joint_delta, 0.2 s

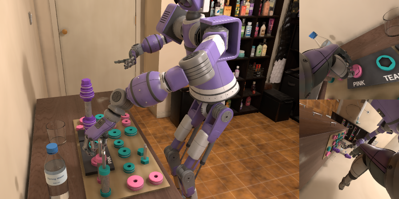R joints -42 56 38 108 -21 59 -14, 329 -352 204, 94 30 -15, -30 95 0, 96, tips 15 -12 123, 21 106 124, 4 106 125, -13 107 122. L joints 103 52 -114 87 45 -44 78, 578 306 83, 0 0 -100, -97 -25 0, 29, tips 15 -25 124, 24 -68 126, 6 -69 125, -10 -40 65. Torso joints 485. Base. Camera 666 1133 677, -30 -85 -42, -95 32 3

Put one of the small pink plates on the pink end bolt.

R500500500500500500500500t500500500r500500500 L532519507540527481459525t500514500i500486500m500486500r500500500 B500500500
